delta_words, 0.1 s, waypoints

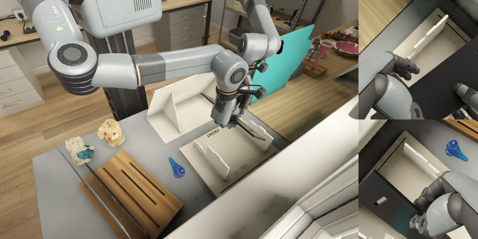R 189 470 433, 58 71 39, -58 70 -41, 0, tips 16 40 123, 24 55 124, 6 56 125, -14 58 120. L 191 482 505, -59 70 -40, -68 -70 -24, 96, tips 17 13 122, 29 -106 123, 6 -107 125, -18 -107 121. Base. Camera 665, 0 73 68, 100 0 0

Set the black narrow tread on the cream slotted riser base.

R up 1 tipaway 1t507539477i498477488m500487493r500497499 L left 10 down 13 near 8 tipaway 0 close 1t500500500i500499501m500500500r500500500 B500500500
